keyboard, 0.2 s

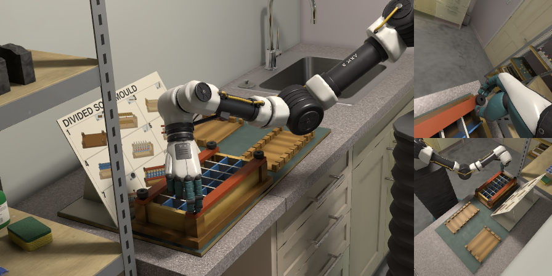R -70 701 1291, 0 100 1, 11 1 -99, 27, tips 15 25 124, 24 67 126, 6 68 125, -9 40 66, -21 39 60. Base. Camera 815, -2 39 92, 100 6 0

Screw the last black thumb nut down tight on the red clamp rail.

> r1 q10 x10 thumb 0 1 0 index 0 -3 0 middle 0 -1 0
